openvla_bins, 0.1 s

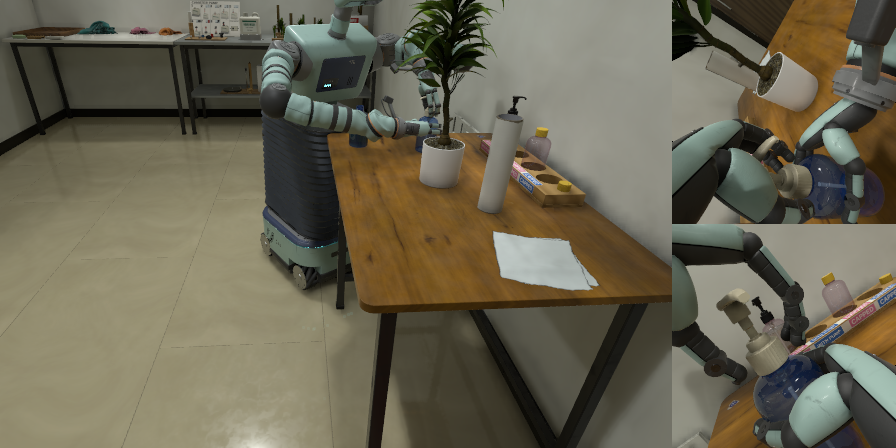R 291 -301 1306, 56 -20 81, 82 30 -49, 34, tips 15 16 103, 20 63 103, 5 63 105. L 281 -338 1263, 20 82 53, -20 -50 84, 38, tips 12 -14 104, 21 -65 105, 4 -64 105. Base. Camera 1180, 2 -87 -49

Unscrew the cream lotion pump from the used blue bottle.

128 128 128 128 128 128 62 128 128 128 128 128 128 128 128 128 129 128 128 126 150 147 118 128 128 128 128 128 128 128 128 128 128 128 128
